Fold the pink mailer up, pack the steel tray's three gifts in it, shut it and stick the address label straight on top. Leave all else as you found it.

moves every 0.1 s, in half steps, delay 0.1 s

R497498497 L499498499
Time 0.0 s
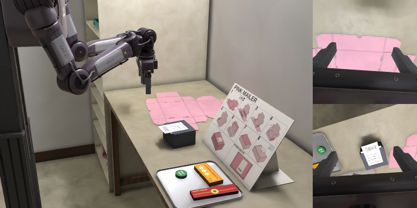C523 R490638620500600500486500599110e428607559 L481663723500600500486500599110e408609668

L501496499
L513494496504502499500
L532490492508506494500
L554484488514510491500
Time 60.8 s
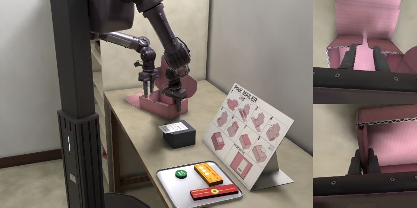C523 R529700704512598512430500571011e521603619 L489691743500600500571499571033e415599740

hold
hold
hold
hold
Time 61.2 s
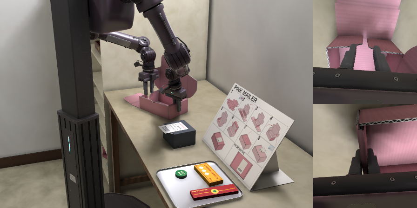C523 R529700703513598512430500571009e521603619 L489691743500600500571500571033e415599740

hold
hold
hold
hold
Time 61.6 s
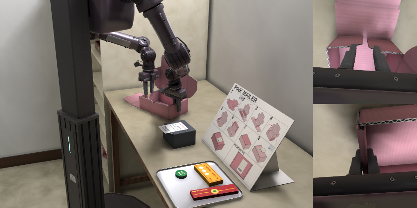C523 R529700703513598512430501571009e521603619 L490691743500600500571500571033e415599739

hold
hold
R501498498502498501500 L495510497500500500496
L495512497
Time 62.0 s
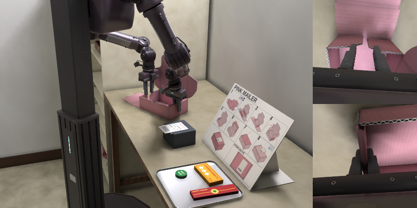C523 R529700703513598512430501571009e521603619 L490691743501600500571499571032e415599739

hold
L494512498499500502500
L494512498
hold
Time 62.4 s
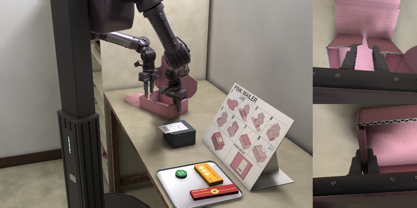C523 R529700703513598512430501571009e521603619 L490691743501600500571499570029e415599740

hold
R503500502511498490507 L492512497
R504504505522498481500
R504508505527500477500
R504512505526500474500 L492512497
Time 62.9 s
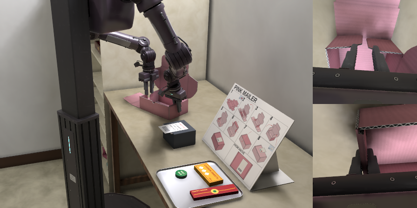C523 R529700704519596519429500571009e523602616 L490691743501600500571499570029e415599740

R504518505525500476500
R504522505522500481500
R502522501513500487500
R500522500
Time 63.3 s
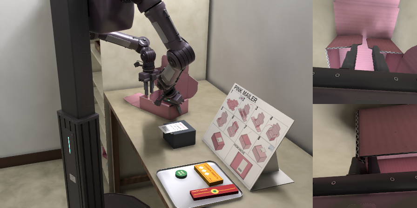C523 R530703705537585537429500571010e524601615 L490691743501600500571499571029e415599740

R498522499
R498526499
R498526499503498499507
hold
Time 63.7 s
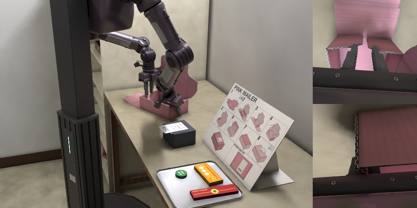C523 R530704705537586536430500571010e523602615 L490691743501600500571499571027e416599739

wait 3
R500522500
hold
hold
R500514500502498497490e501500510 L494498498
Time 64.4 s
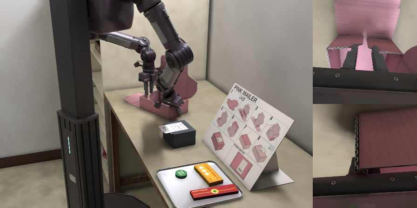C523 R530704705536586536430500571010e523602615 L490691743501600500571499571027e416599739

R500506500 L494486498
R500504500505500496500 L495472497
L489462498501496498471
L466474511502472497500
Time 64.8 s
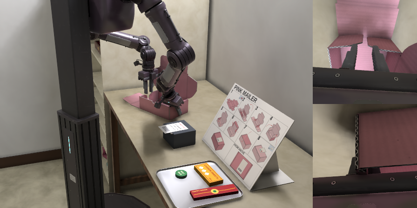C523 R530704705536586536429500571010e524601615 L489687743500600500571500571028e413599740

L445494529503446492500
L439504539504434491500
L439508542503434492500
L447514542503434492500
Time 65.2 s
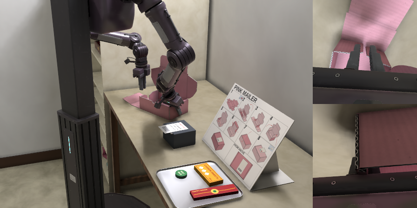C523 R530704705537586537429500571009e524601615 L479685748504600503543496590010e401600739

L453518543501434491500
L459524545499434490500
L462528547499434490500
L465532546499434490500
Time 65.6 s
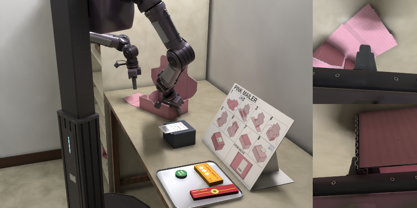C523 R530704705537586537429500571009e524601615 L468690759509599507487494599000e387600735

L465534546499434490500
L467534543498434489500
L471536541497438491500
L484544532499458494500
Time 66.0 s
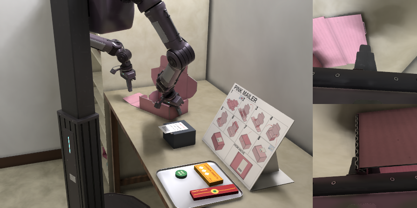C523 R530704705537586537429500571009e524601615 L460698769512599510440499580000e385602730

L494550520501482498500
L500532507501496498500
L502510501
hold
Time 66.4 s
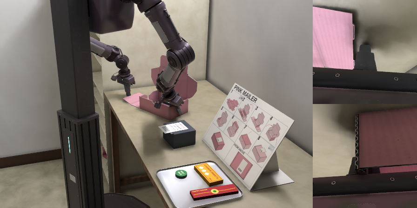C523 R530704705537586536429500571009e524601615 L459706774513599512429501571000e389603730

hold
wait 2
L501498498
hold
hold
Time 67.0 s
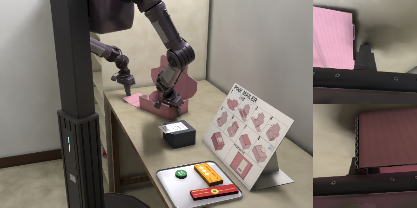C523 R530704705537586537429500571009e524601615 L459706773513598512430501571000e389603730

hold
L497498501502498501500
L497500498502496501500
L508504488
L520504477498498499500
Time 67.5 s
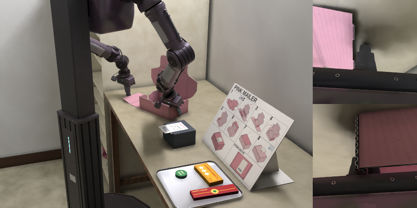C523 R530704705537586537429500571009e524601615 L459707773512598512428500570000e389603729

L521488478491500492500
L518470480483500482500
L521462475476500475500
L527460470474502474515
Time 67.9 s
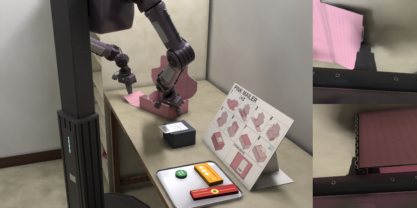C523 R530704705537586536429500571009e524601615 L463702769523597502429516568000e388603728

L529466466474502474500
L533474464476500475535
L533484464480500480500
L532490466484500485540
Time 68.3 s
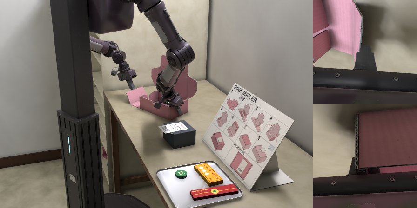C523 R530704705537586536429500571009e524601615 L469696763540591486434539564010e389604727

L531490468489500488540
L533486464492500490540
L537480462493500493534
L538478460491500492523
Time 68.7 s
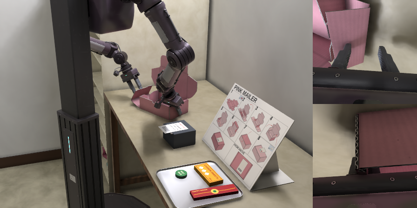C523 R530704705537586536429500571009e524601615 L476693756546586479437548561067e391605725

L542478458489500488500
L542482458489500488500
L541488460490500489500
L540494461493500493494
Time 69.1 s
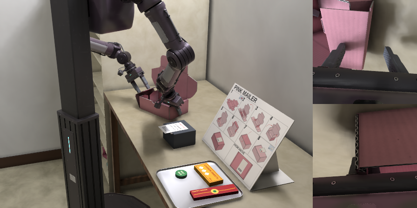C523 R530704705537586536429500571009e524601615 L484689748552581473441557557076e393607723

L537500462494500494500
L535506465498500496492
L525508473502500501500
L516508482507500507488
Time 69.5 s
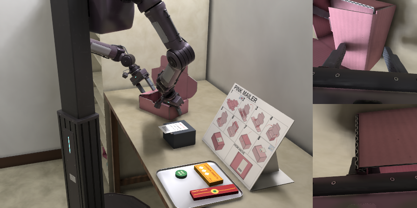C523 R530704705537586536429500571009e524601615 L492690741555578471443561555068e397608720

L507512490515500514500
L501516496521500523495
L498516499526500526500
L500516500526500526493
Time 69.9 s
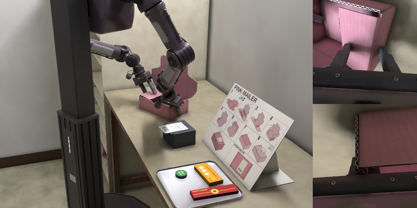C523 R530704705537586536429500571009e524601615 L494692739545587481436546562057e398609718

L497518501526500526500
L496520502526500526490
L492522505524500525500
L496524502522500521490
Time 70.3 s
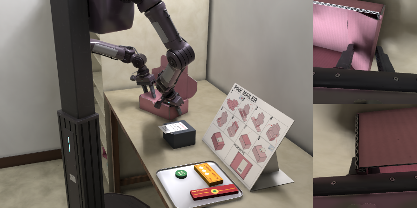C523 R530704705537586536429500571009e524601615 L493697740524597501429517569041e401609719

L492524505520500520500
L492520505516500515490
L491510506509500508500
L494504506503500502490
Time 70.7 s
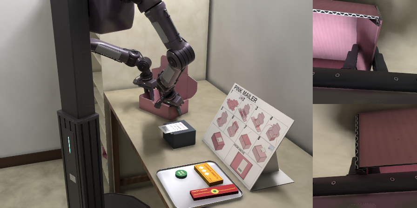C523 R530704705537586536429500571009e524601615 L492700741513598512428500570025e404608721

L490502508500500500490
L491500506500500500490
L493498507500500500490
L493496507500500500491
